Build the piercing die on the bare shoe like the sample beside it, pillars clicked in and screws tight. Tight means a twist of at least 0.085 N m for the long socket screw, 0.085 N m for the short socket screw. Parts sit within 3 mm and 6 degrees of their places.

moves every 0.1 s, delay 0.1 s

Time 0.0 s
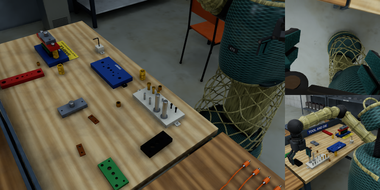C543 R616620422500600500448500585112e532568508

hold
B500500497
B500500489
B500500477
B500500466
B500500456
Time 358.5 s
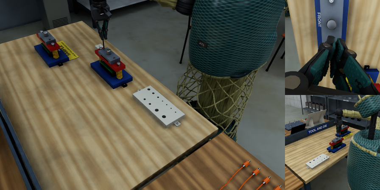C543 R453650524500600500410500456004e450618641

R503500504500449500500e502502505
R503499505500450500500e502503505
R502499505500450500500e501505503
R501500505500449500500
R500500505500450500500
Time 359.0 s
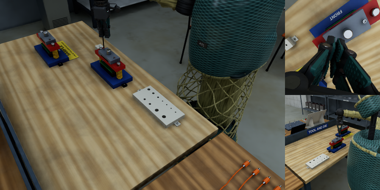C543 R455649526500600500486500401004e451620643

R499500505500450500500
R498499504500450500500e501505503
R497500503500449500500e501505503
R497501502500455500500
R499502501500475501500
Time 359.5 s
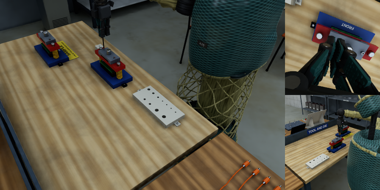C543 R454650529501600500572500430004e452622646

R501504500500492501500
R501504500500499500500
hold
hold
hold
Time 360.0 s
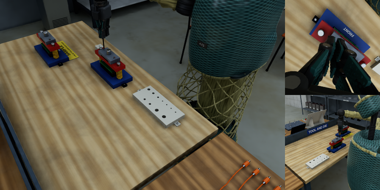C543 R453651529500600500586499448004e452622646

R502500498500517500500
R503500497500534500500e498501496
R503500496500543500500
R503500495500547500500
R502500495500550500500
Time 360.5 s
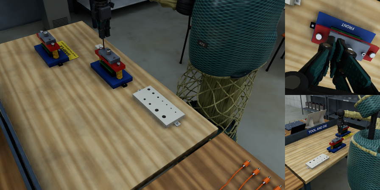C543 R454651528501600500557500418004e452622645

R502500494500551500500e498499496
R501500494500551500500e498499496
R500500495500551501500e498499495
R499500495500551500500
R497500495500552500500
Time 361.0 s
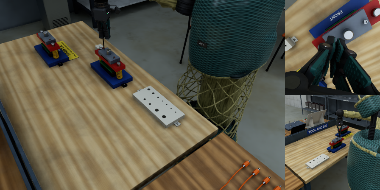C543 R455651526500600500467500406004e451620643

R497500496500552500500
R496500497500551501500e499499497
R496500497500551501500e499499497
R495500498500551500500e500497499
R495500499500551500500e500499500
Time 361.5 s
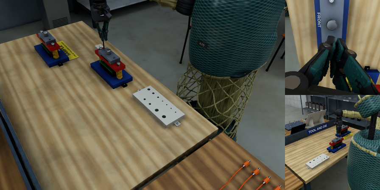C543 R453651524500600500403500474004e450618642

R495500500500551500500
R495500501500551500500
R496500502500552500500e502498503
R497500503500552501500e502500504
R497500504500552500500
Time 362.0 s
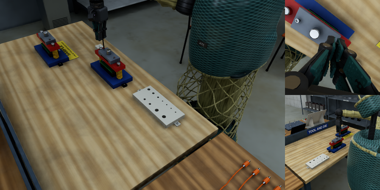C543 R450651524501600500424501565004e451617642

R498500504500551500500
R499500504500548500500e502501504
R500500503500538500500
R500500502500528500500
R501500502500523500500
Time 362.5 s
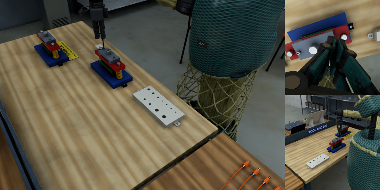C543 R449651527500600500502500600004e452617645

R501500502500522500500
R501500502500522500500
R501500502500522500500
R501500501500522500500e500503500
R502500501500522501500
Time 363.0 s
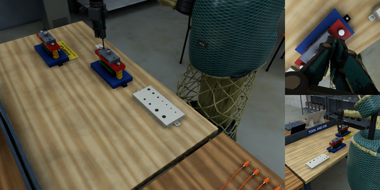C543 R449651528501600499543500590004e453616646

R502500501500522500500
R501500501500521500500
R501500501500516500500
R500500499500493500500
hold
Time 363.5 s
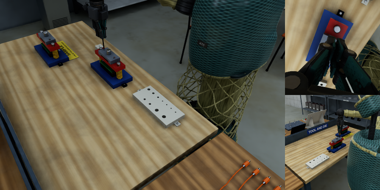C543 R450651529500600500573500568004e453616647

hold
hold
hold
R501496500
R501492499500499500500
R502485498500494500500
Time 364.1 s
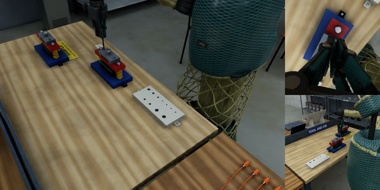C543 R450650529501600500565500576004e453616647

R504481496500485500500
R505484495500469501500e497496492
R505491494500455501500e496501492
R505495494501449500500e496500493
R506496494501448500500e496500492
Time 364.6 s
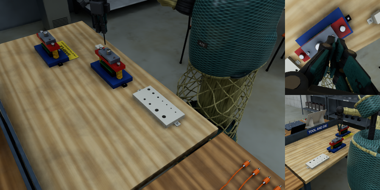C543 R452643526500600500517500599004e452614644

R507496494500447500500e496502492
R507497494500447500500
R506498494500447500500
R506497493500447500500e497500492
R507497493501447500500e496501492
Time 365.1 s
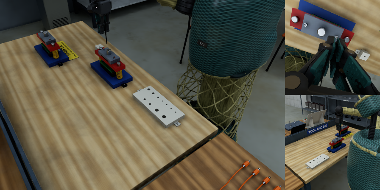C543 R455642523499600500427500568004e450614640

R507498493501446500500e496501492
R507499493500446500500e496503491
R506499493500447500500e496504493
R506499493500447500500e497501494
R507499493500447500500e497501493
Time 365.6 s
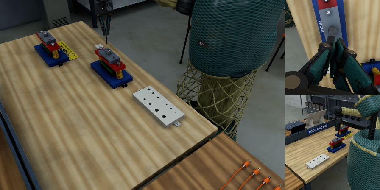C543 R458641520499600500401499484004e448615635

R507498493500447500500e496504491
R507498493500447500500e496504491
R506499493500447500500e497501491
R506499493500447500500e497501492
R507499493500447500500e497502492
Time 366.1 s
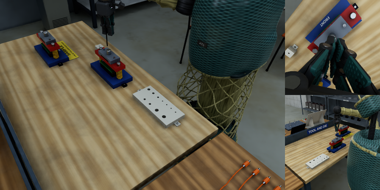C543 R461641516499600500470500405004e446616631

R507499493500447500500e496505491
R507499494500446500500e496506491
R506499494500447500500e497503492
R506500493500447500500e497502490
R507499493500447501500e496505490
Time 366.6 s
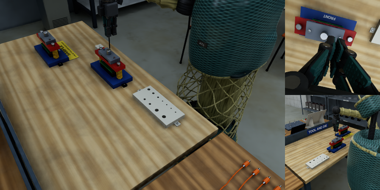C543 R464640513500600499564500423004e444618626

R507499493500447501500e496506490
R506499494501450500500e497503489
R504499496501469500500e498501493
R502499498500489500500
hold
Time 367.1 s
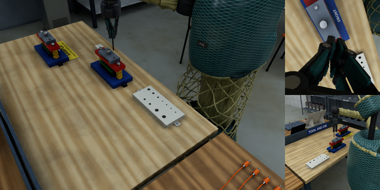C543 R467640510499600500599501490004e442620621

hold
hold
hold
R502506499500515500500e502491505
R503513499500530500500e503489507
R504515499500536500500
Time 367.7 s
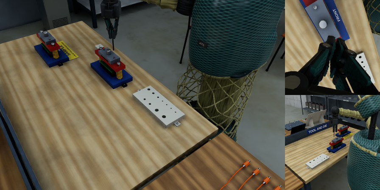C543 R467641510500600500598500481004e442618622

R504514498500534500500
R502512498500521500500
R501511499500507500500
R501509500
R501507500500503500500
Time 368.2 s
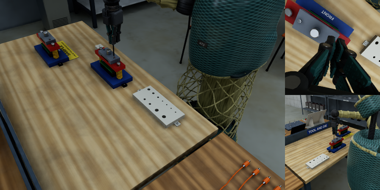C543 R468649509500600500580500440004e443617623

R502504499499517500500e500504501
R502502497500532500500e499502497
R502501496500543500500
R502501495500549500500
R502501495500551501500e500493495
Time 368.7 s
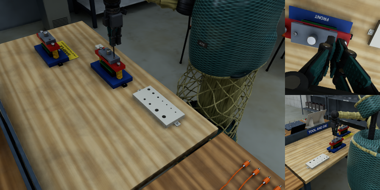C543 R469650508500600500556500417004e443617623

R501501494500552501500e499495495
R499501494500552500500e499496496
R498501495500552500500e500494496
R497501495500551500500e500495498
R496501496500552500500e500496499
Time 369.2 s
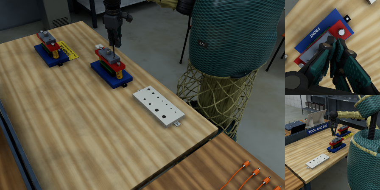C543 R470650506500600500464500407004e443613621

R496501496500551501500e500495500
R496501497500552501500e501494500
R495501498500552501500e501495502
R494501499500553500500e501496503
R494501500500553500500e502494502
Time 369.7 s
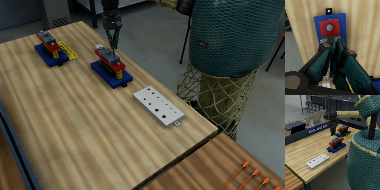C543 R467650504500600500401500487004e443611620

R495501501500554501500e502494504
R495501502500554501500e502496505
R496501503500553500500e502497506
R496501504500552500500e503495506
R498501505500552501500e503495507
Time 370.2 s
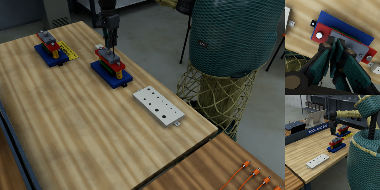C543 R464650505500600500436500577004e444608622

R499501505500552501500e503496507
R500501505500551501500e503496506
R500501505500551500500e503496506
R501501505500551500500e503496505
R502501504500552500500e502497505
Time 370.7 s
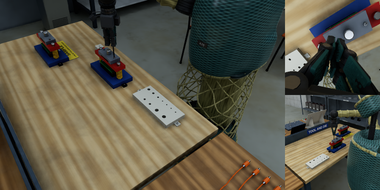C543 R464650507500600500527500596004e446606626

R503501504500549500500e503495504
R502501502500530500500e502496502
hold
hold
R500501500500500501500
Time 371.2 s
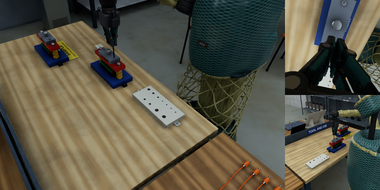C543 R465651509500600500580500560004e447604628

hold
hold
R499498499501495500500
R499495498501488500500
R498495497500473501500e498503496
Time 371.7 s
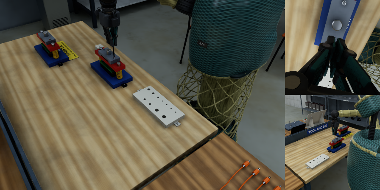C543 R465650509500600500579500562004e447604628

R498497496500458501500e497505496
R498499496500450500500e497506495
R498499495500449500500e498503495
R500500494500448500500e498502494
R502500494500447500500e497504493
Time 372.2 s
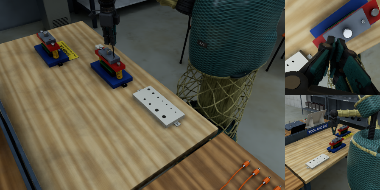C543 R464649507500600500525500597004e446605625

R503500494500447501500e496507493
R503500495500448501500e497505494
R504500496500448500500e498504494
R505499497501448500500e498503494
R505500497501447500500e497506495
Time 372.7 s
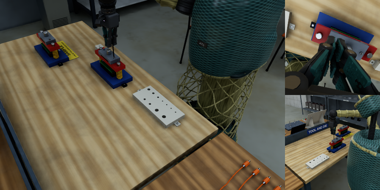C543 R465649504500600500426500568004e444608622

R506500498500447500500e498506496
R506500499500447500500e498506498
R506499501500448500500e499504498
R506500501500447500500e499505499
R505500502500447500500e499507500
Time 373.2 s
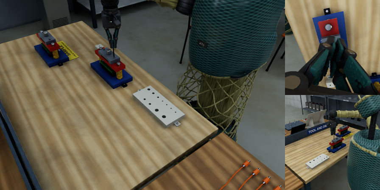C543 R467649504500600500403500476004e443611620

R504500503500447500500e500505501
R504500504500447500500e500505502
R503499505500447500500e500506503
R502500505500448500500e500507503
R501500505500449500500e500508504
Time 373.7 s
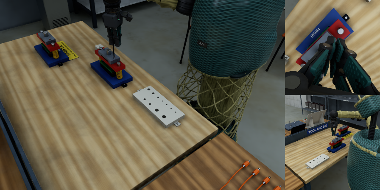C543 R470649506500600500468500405004e443614621

R499500505500449500500e501505503
R498499505500450500500e501505503
R498499504500450501500e500507503
R498500503500450501500e500506502
R497500503501449500500
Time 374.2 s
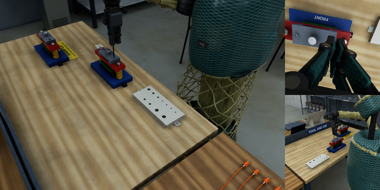C543 R469649508500600500558500419004e443618623

R497501502501456500500e499507502
R498503501500475500500
R500505500500492500500
hold
hold
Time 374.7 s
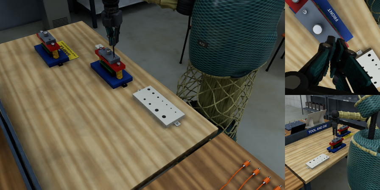C543 R468650510500600500594500467004e443620624

R500500500
hold
hold
hold
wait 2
R501501499500517501500
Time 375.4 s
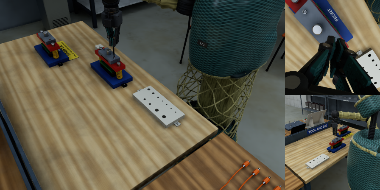C543 R468651510500600500594500467004e443620624

R503501499500534501500
R503501497500544500500e500496498
R503501496500549500500
R503501495500550500500e499496496
R502501495500551501500e499496496
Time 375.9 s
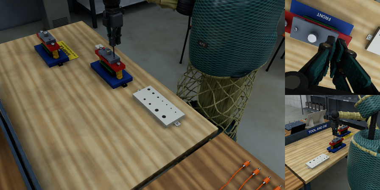C543 R469651509501600500559499419004e443618623

R501501495500550501500e500493495
R500501495500551501500e500493496
R499501494500552501500e499495496
R498501495500552500500e500494495
R497501495500553500500e500495497
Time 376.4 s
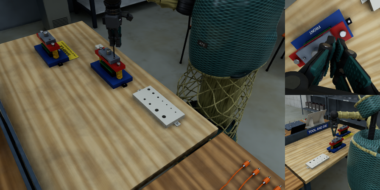C543 R470651506500600500469500405004e443615621

R496501496500553501500e500495498
R495501497500554501500e501493498
R494501498500554500500e502492499
R494501499501553500500e501494500
R494501500501553501500e501494500
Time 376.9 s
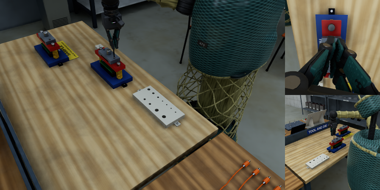C543 R467651504500600499403500474004e443612621

R495501501501553501500e501496501
R495501502501553501500e501497503
R495501503500553501500e502496504
R496501504500553500500e503494505
R496501504500553500500e503494506
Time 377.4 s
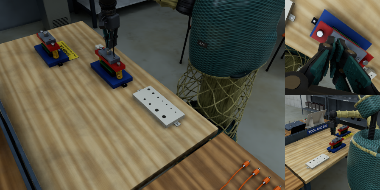C543 R465651505500600499426500567004e444610622

R498501505501554501500e502496505
R499501505501553501500e502497505
R500501505500551501500e503495506
R500501505500551500500e503495506
R501501505500550500500e503496505
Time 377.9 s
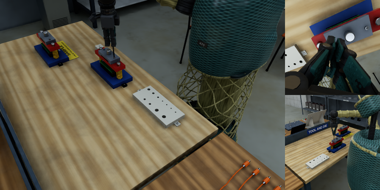C543 R464651507500600499516501599004e445607626

R502500504501550501500e502496504
R502499503501541501500
R501497501501518501500
R499495500500492501500
R498496498500469501500
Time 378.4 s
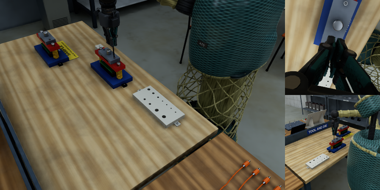C543 R465650509500600500578500563004e447605627

R498498496500455501500e497505495
R498499494500449500500e496508493
R499500494501447500500e496506493
R501500494500447500500e497504493
R502500494500448500500e497504494
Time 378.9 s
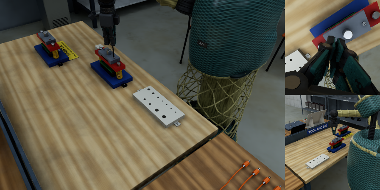C543 R463649507500600500510500600004e445607625

R503499495500448500500e498503494
R503500495500447500500e498503494
R504500496500447501500e497506495
R505499497500447501500e497506496
R506500498500448500500e498505497
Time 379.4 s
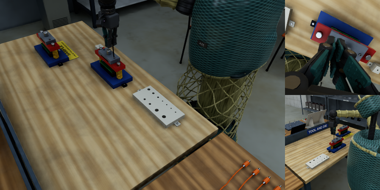C543 R465649504500600500422500563004e444609622

R506500498501447500500e498504496
R506500499501447500500e498504497
R506499500500447500500e499504499
R505499502500448500500e499506500
R505500503500448500500e499508500
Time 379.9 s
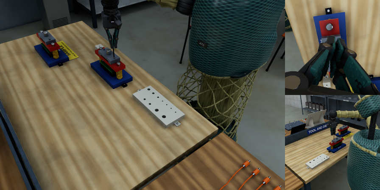C543 R468649504500600500405500469004e443611620

R504500503500448500500e500505501
R503500504500448500500e500506503
R503500505500449500500e500507503
R502500505500449500500e500507504
R500500505500450500500e501505502
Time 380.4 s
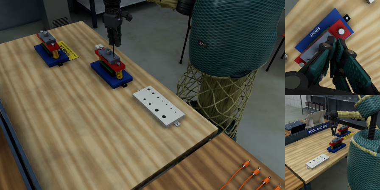C543 R469649506500600500472500404004e443615621

R499500505501450500500e500506503
R499500504500449500500e500507504
R498499503500450500500e500506503
R497500504500450500500
R497500503500450500500
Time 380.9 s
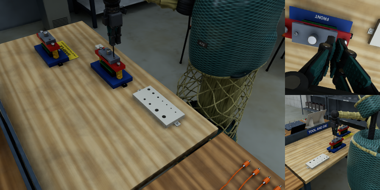C543 R469649509500600500562500421004e443618623

R497500502500459501500e500505502
R499503501500479501500
R500505500
hold
hold
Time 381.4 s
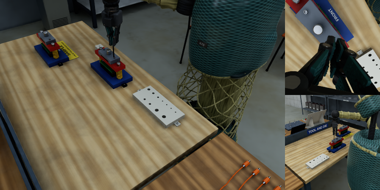C543 R468650510499600499594501467004e443620624

R501503499501508499500
R502503498501517499500
R503502498500520500500
R503502499500520500500e500500498
R503502499500521499500
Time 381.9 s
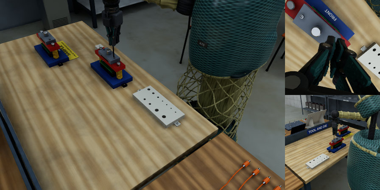C543 R468650509499600500586501450004e443619624

R502502499500521499500
R502502499500520499500
R502502499500521500500
R502502498501521500500e498502497
R501502498501521499500
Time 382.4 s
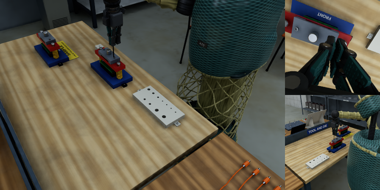C543 R469650509499600499562500422004e443618624

R501502497500521499500
R502502497500521500500
R503502497500520500500
R503502497500519499500
R502503498500515499500
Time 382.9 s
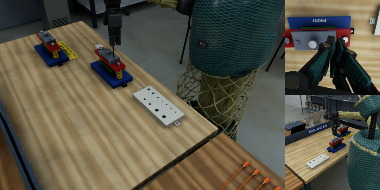C543 R469650508499600500529500404004e443617622

R501504499500510499500
hold
R500504500500502499500
hold
hold
